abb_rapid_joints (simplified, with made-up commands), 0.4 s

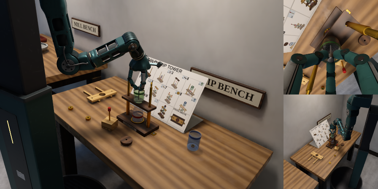R joints 50 1 116 25 -84 142, 338 -237 215, 1 -3 -100, -99 14 -2, 13, tips 0 -14 152, 13 7 152, -13 8 152. Torso joints 784. Base. Camera -545 -719 687, 79 42 -45, 49 -87 6
MoveAbsJ [49.9,0.6,116.2,25.2,-83.8,142.3], v10, fine, tool0;
g_MoveTo 13.1;
Set_thumb [0.0,-14.3,152.0];
Set_index [12.8,7.4,152.1];
Set_middle [-13.4,7.8,151.9];
Set_torso [784.4];
Set_base [0.0,0.0,0.0];

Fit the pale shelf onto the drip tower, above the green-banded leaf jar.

MoveAbsJ [47.5,2.6,123.6,26.7,-93.5,143.8], v150, fine, tool0;
g_MoveTo 48.4;
Set_thumb [0.0,-35.1,152.0];
Set_index [30.8,17.8,151.9];
Set_middle [-30.9,18.2,151.8];
Set_base [0.1,0.0,0.0];
